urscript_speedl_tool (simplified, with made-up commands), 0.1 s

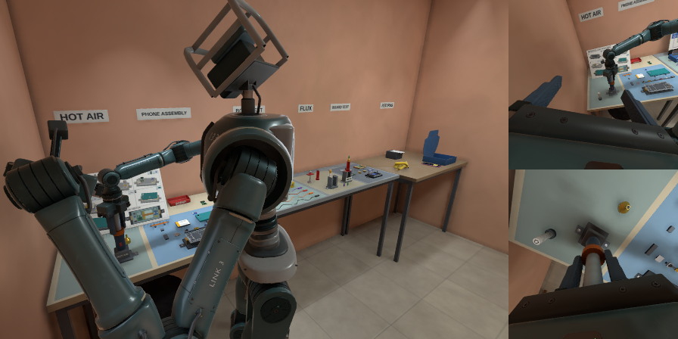R -531 501 860, 0 100 0, 26 0 97, 41. L -386 167 474, -54 25 81, 81 43 40, 110. Base. Camera 637, 0 29 96, 100 0 0

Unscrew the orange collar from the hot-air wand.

right: speedl(in_tool([-0.001, 0.003, 0.004, -0.01, 0.00, -0.99]), a=5)
right: rq_move(184)
left: speedl(in_tool([-0.001, -0.005, 0.003, 0.00, 0.00, 0.00]), a=5)
left: rq_move(0)
set_base([0.000, 0.000, 0.00])
